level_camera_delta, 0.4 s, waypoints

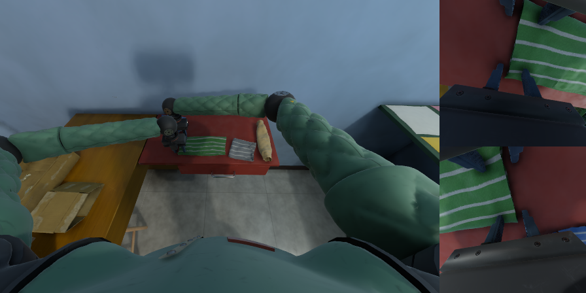R -227 661 584, 6 99 -8, -100 5 -4, 40. L -221 661 486, 5 100 8, 100 -5 4, 40. Base. Head 0 52. Camera 1435, 0 79 61, 100 0 0

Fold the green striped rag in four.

R504504500500499499489 L503504500500500500489 B500500500 E501500
